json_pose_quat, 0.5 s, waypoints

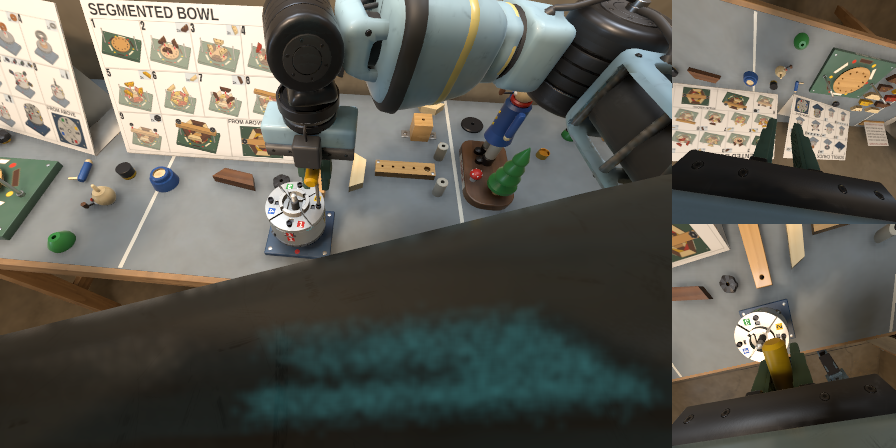R 393 -62 182, 0 -1 -100, -35 -94 1, 18. L 467 380 315, 58 -1 -82, 30 94 19, 21. Base. Head -15 60. Camera 110 -17 541, 48 -13 -87, -26 -97 0
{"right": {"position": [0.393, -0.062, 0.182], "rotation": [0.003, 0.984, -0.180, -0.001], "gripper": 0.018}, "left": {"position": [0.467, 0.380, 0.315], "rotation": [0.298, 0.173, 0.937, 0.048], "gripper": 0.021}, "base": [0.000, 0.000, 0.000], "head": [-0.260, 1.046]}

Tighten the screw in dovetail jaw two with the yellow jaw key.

{"right": {"position": [0.393, -0.061, 0.182], "rotation": [0.002, 0.934, 0.358, -0.004], "gripper": 0.000}}
